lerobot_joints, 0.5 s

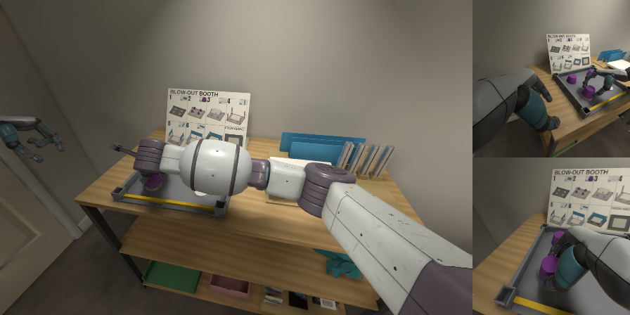R joints 98 12 -78 93 27 -76 110, 808 227 71, 18 49 -85, 94 -34 0, 50, tips 21 21 153, 30 90 154, 6 93 154. L joints 91 44 -15 49 85 -101 -22, 825 523 189, -28 -50 -82, -88 48 0, 25, tips 21 -26 154, 22 -90 155, 9 -54 93. Torso joints 407. Base. Head -9 36. Camera 232 -13 534, 80 -12 -59, -15 -99 0
{"right_j1.pos": 97.8, "right_j2.pos": 12.1, "right_j3.pos": -77.6, "right_j4.pos": 93.1, "right_j5.pos": 27.0, "right_j6.pos": -76.4, "right_j7.pos": 110.0, "right_grip.pos": 42, "right_thumb_x.pos": 20.9, "right_thumb_y.pos": 21.0, "right_thumb_z.pos": 153.2, "right_index_x.pos": 29.7, "right_index_y.pos": 90.0, "right_index_z.pos": 154.4, "right_middle_x.pos": 5.9, "right_middle_y.pos": 93.3, "right_middle_z.pos": 154.4, "left_j1.pos": 91.2, "left_j2.pos": 44.2, "left_j3.pos": -14.7, "left_j4.pos": 48.7, "left_j5.pos": 85.3, "left_j6.pos": -100.5, "left_j7.pos": -22.4, "left_grip.pos": 21, "left_thumb_x.pos": 21.2, "left_thumb_y.pos": -26.3, "left_thumb_z.pos": 153.6, "left_index_x.pos": 22.2, "left_index_y.pos": -89.6, "left_index_z.pos": 154.6, "left_middle_x.pos": 8.8, "left_middle_y.pos": -54.5, "left_middle_z.pos": 92.9, "t1.pos": 407.1, "forward.pos": 0.0, "left.pos": 0.0, "turn_left.pos": 0.0, "pan.pos": -8.6, "tilt.pos": 36.0}

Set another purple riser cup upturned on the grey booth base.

{"right_j1.pos": 95.9, "right_j2.pos": 12.4, "right_j3.pos": -78.1, "right_j4.pos": 92.7, "right_j5.pos": 24.8, "right_j6.pos": -74.3, "right_j7.pos": 110.2, "right_grip.pos": 30, "right_thumb_x.pos": 20.8, "right_thumb_y.pos": 30.1, "right_thumb_z.pos": 152.2, "right_index_x.pos": 29.5, "right_index_y.pos": 86.0, "right_index_z.pos": 154.0, "right_middle_x.pos": 6.0, "right_middle_y.pos": 89.7, "right_middle_z.pos": 153.4, "left_j1.pos": 91.2, "left_j2.pos": 44.2, "left_j3.pos": -14.7, "left_j4.pos": 48.7, "left_j5.pos": 85.3, "left_j6.pos": -100.5, "left_j7.pos": -22.4, "left_grip.pos": 21, "left_thumb_x.pos": 21.0, "left_thumb_y.pos": -26.6, "left_thumb_z.pos": 153.7, "left_index_x.pos": 21.8, "left_index_y.pos": -89.6, "left_index_z.pos": 154.8, "left_middle_x.pos": 8.3, "left_middle_y.pos": -54.5, "left_middle_z.pos": 92.9, "t1.pos": 407.0, "forward.pos": 0.2, "left.pos": 0.0, "turn_left.pos": 0.0, "pan.pos": -8.7, "tilt.pos": 36.0}
